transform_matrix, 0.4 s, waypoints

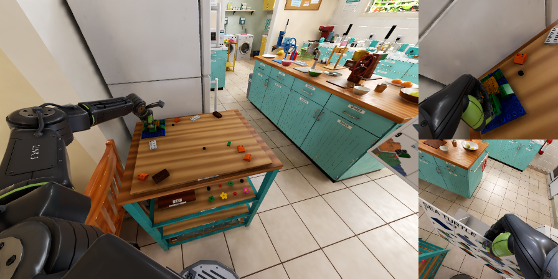R 476 -504 1289, 7 41 -91, 54 -78 -32, 0, tips 15 40 124, 20 53 126, 3 53 126, -13 51 122, -27 51 109. L 561 585 895, 1 0 -100, -78 -62 -1, 0, tips 17 -36 105, 20 -50 106, 6 -43 74, -10 -40 66, -21 -39 60. Base. Head 24 41. Camera 96 31 1361, 69 30 -66, 40 -92 0
right matrix: 0.842 0.536 0.068 0.476 0.465 -0.783 0.413 -0.504 0.274 -0.316 -0.908 1.289; gripper: 0.000; thumb: 0.015 0.040 0.124; index: 0.020 0.053 0.126; middle: 0.003 0.053 0.126; ring: -0.013 0.051 0.122; little: -0.027 0.051 0.109
left matrix: 0.625 -0.781 0.015 0.561 -0.781 -0.625 -0.004 0.585 0.012 -0.009 -1.000 0.895; gripper: 0.000; thumb: 0.017 -0.036 0.105; index: 0.020 -0.050 0.106; middle: 0.006 -0.043 0.074; ring: -0.010 -0.040 0.066; little: -0.021 -0.039 0.060
base: 0.000 0.000 0.000
head: 0.410 0.721

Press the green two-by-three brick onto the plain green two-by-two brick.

right matrix: 0.842 0.535 0.066 0.477 0.466 -0.783 0.412 -0.503 0.272 -0.317 -0.909 1.289; thumb: 0.017 0.058 0.117; index: 0.020 0.038 0.120; middle: 0.004 0.052 0.125; ring: -0.013 0.049 0.120
left matrix: 0.623 -0.782 -0.002 0.557 -0.782 -0.623 -0.001 0.586 0.000 0.002 -1.000 0.880; thumb: 0.018 -0.041 0.106; index: 0.019 -0.051 0.108; middle: 0.006 -0.043 0.075; ring: -0.010 -0.041 0.066; little: -0.022 -0.039 0.060
base: 0.000 0.000 -0.001
